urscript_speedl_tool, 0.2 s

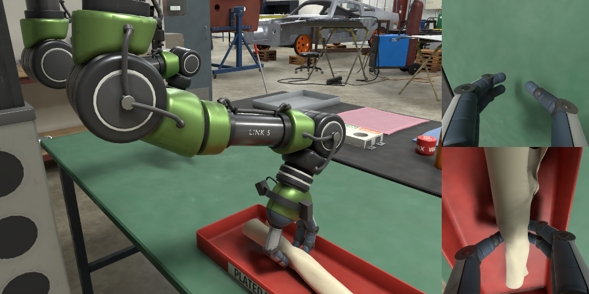R 120 424 556, 8 100 6, 78 -10 61, 23, tips 0 -19 143, 12 22 146, -12 22 146. L -97 357 1016, 31 94 15, -84 34 -41, 32, tips 0 25 145, 12 -24 147, -12 -24 147. Base. Camera 450, -1 35 94, 100 2 0

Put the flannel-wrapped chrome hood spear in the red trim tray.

speedl(in_tool([-0.003, 0.015, 0.015, 0.05, 0.02, 0.00]), a=5) # right
rq_move(239) # right
set_thumb([0.000, 0.000, 0.000]) # right
set_index([0.000, 0.000, 0.000]) # right
set_middle([0.000, 0.000, 0.000]) # right
speedl(in_tool([0.000, 0.000, 0.000, 0.00, 0.00, 0.00]), a=5) # left
rq_move(190) # left
set_thumb([0.000, 0.000, 0.000]) # left
set_index([0.000, 0.000, 0.000]) # left
set_middle([0.000, 0.000, 0.000]) # left
set_base([0.000, 0.000, 0.00])
